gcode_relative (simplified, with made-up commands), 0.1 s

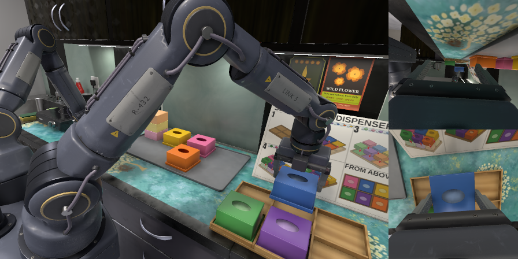R 496 -536 132, 30 0 -95, 1 -100 0, 100. L 384 104 70, 2 -88 -47, 100 2 0, 110. Base. Camera -81 -565 462, 78 51 -36, 55 -83 3

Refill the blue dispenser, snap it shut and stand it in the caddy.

T1 G91 G1 X0.2 Y-0.5 Z0.2 A0.0 B0.0 C0.0 S86.0
